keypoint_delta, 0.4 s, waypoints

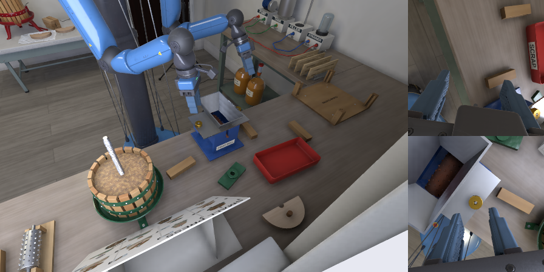R -20 486 592, 18 98 -8, -21 -4 -98, 37. L 222 515 892, 38 86 -33, 0 -36 -93, 74. Base. Camera 718, 2 74 68, 100 -2 0

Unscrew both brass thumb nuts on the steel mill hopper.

R501500500 L489494460440534522550471482 B500500500
